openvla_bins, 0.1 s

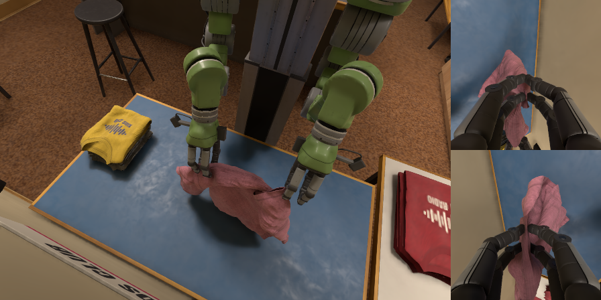R -56 50 600, -6 83 55, 34 -50 79, 0, tips 18 -6 148, 18 10 147, -18 6 148, -18 -11 148. L 159 104 516, -26 85 46, -32 37 -87, 0, tips 18 3 147, 18 -6 149, -18 -7 148, -18 8 148. Base. Camera 1615, 6 -53 -85

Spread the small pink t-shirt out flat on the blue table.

119 122 120 124 125 131 0 128 128 128 128 128 128 128 128 128 128 128 128 120 125 122 126 128 129 0 128 128 128 128 128 128 128 128 128 128 128 128 128 128 128
